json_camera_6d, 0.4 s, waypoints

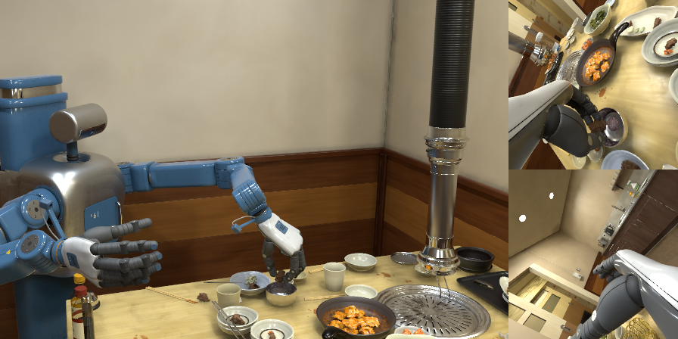R -235 146 1239, 95 -23 20, 26 25 -93, 136, tips 21 -16 175, 30 148 177, 6 149 178, -18 150 173, -40 147 146. L 83 327 1774, -4 85 52, -93 -22 29, 24, tips 22 -45 177, 33 -89 177, 9 -90 178, -14 -61 80, -31 -60 72. Camera 1568, 1 -97 -25
{"right": {"position": [-0.235, 0.146, 1.239], "rotation": [-0.166, -0.941, -0.294, 0.256, 0.246, -0.935], "gripper": 0.136, "thumb": [0.021, -0.016, 0.175], "index": [0.030, 0.148, 0.177], "middle": [0.006, 0.149, 0.178], "ring": [-0.018, 0.150, 0.173], "little": [-0.040, 0.147, 0.146]}, "left": {"position": [0.083, 0.327, 1.774], "rotation": [-0.364, 0.473, -0.802, -0.930, -0.220, 0.293], "gripper": 0.024, "thumb": [0.022, -0.045, 0.177], "index": [0.033, -0.089, 0.177], "middle": [0.009, -0.090, 0.178], "ring": [-0.014, -0.061, 0.080], "little": [-0.031, -0.060, 0.072]}}

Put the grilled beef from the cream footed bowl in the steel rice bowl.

{"right": {"position": [-0.236, 0.146, 1.239], "rotation": [-0.165, -0.941, -0.294, 0.256, 0.247, -0.935], "gripper": 0.136, "thumb": [0.021, -0.015, 0.175], "index": [0.030, 0.148, 0.177], "middle": [0.006, 0.149, 0.178], "ring": [-0.018, 0.150, 0.173], "little": [-0.040, 0.147, 0.146]}, "left": {"position": [0.076, 0.328, 1.774], "rotation": [-0.356, 0.480, -0.802, -0.932, -0.237, 0.273], "gripper": 0.009, "thumb": [0.022, -0.056, 0.173], "index": [0.032, -0.084, 0.176], "middle": [0.009, -0.084, 0.175], "ring": [-0.014, -0.061, 0.080], "little": [-0.031, -0.060, 0.072]}}
